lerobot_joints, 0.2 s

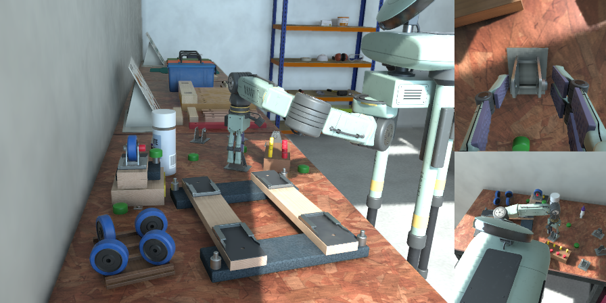R joints -41 105 80 117 -108 -92 -49, 622 -140 47, 1 0 -100, 48 88 0, 58. Torso joints 615. Base. Camera 865 1224 513, -14 -94 -31, -99 14 3
{"j1.pos": -41.4, "j2.pos": 105.5, "j3.pos": 79.5, "j4.pos": 116.8, "j5.pos": -108.1, "j6.pos": -92.1, "j7.pos": -48.6, "grip.pos": 49, "t1.pos": 615.1, "forward.pos": 0.0, "left.pos": 0.0, "turn_left.pos": 0.0}

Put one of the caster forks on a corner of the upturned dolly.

{"j1.pos": -41.4, "j2.pos": 105.5, "j3.pos": 79.5, "j4.pos": 116.8, "j5.pos": -108.1, "j6.pos": -92.1, "j7.pos": -48.6, "grip.pos": 27, "t1.pos": 615.1, "forward.pos": -0.1, "left.pos": 0.0, "turn_left.pos": 0.0}
